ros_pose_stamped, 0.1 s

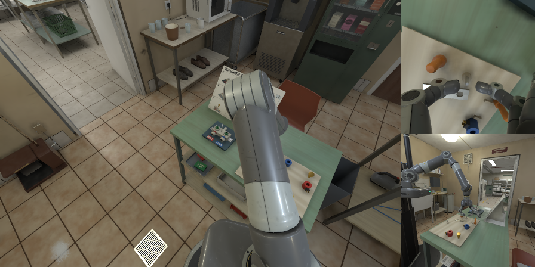R 586 -6 45, 5 -1 -100, 99 -9 5, 28, tips 0 -27 158, 30 124 157, 0 24 160, -30 124 157. Base. Camera 14 176 878, 61 16 -78, 25 -97 0
pose: {position: {x: 0.5861, y: -0.0064, z: 0.0446}, orientation: {x: 0.738, y: 0.674, z: 0.016, w: 0.020}}
gripper: {position: 0.0277}
thumb: {thumb_x: 0.0000, thumb_y: -0.0269, thumb_z: 0.1576}
index: {index_x: 0.0303, index_y: 0.1245, index_z: 0.1572}
middle: {middle_x: 0.0000, middle_y: 0.0241, middle_z: 0.1598}
ring: {ring_x: -0.0303, ring_y: 0.1242, ring_z: 0.1569}
base: {forward: 0.0000, left: 0.0000, turn_left: 0.000}

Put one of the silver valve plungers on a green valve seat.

pose: {position: {x: 0.5864, y: -0.0065, z: 0.0341}, orientation: {x: 0.739, y: 0.674, z: 0.017, w: 0.020}}
gripper: {position: 0.0211}
thumb: {thumb_x: 0.0000, thumb_y: -0.0240, thumb_z: 0.1576}
index: {index_x: 0.0303, index_y: 0.1240, index_z: 0.1575}
middle: {middle_x: 0.0000, middle_y: 0.0192, middle_z: 0.1599}
ring: {ring_x: -0.0303, ring_y: 0.1243, ring_z: 0.1568}
base: {forward: 0.0001, left: 0.0000, turn_left: 0.000}
